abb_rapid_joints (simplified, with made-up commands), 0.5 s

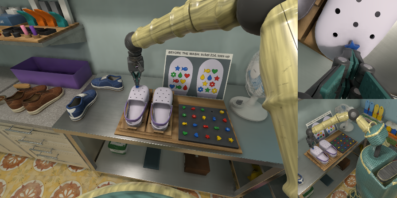R joints 127 -15 54 77 -42 -59 37, 697 350 172, 9 6 -99, -52 85 0, 0. Torso joints 659. Base. Camera 127 32 614, 68 29 -67, 39 -92 0
MoveAbsJ [127.3,-14.9,54.1,76.9,-42.4,-58.6,36.8], v10, fine, tool0;
g_MoveTo 0.0;
Set_torso [659.0];
Set_base [0.0,0.0,0.0];

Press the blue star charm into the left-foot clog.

MoveAbsJ [126.2,-15.0,54.0,77.0,-43.4,-58.0,37.4], v20, fine, tool0;
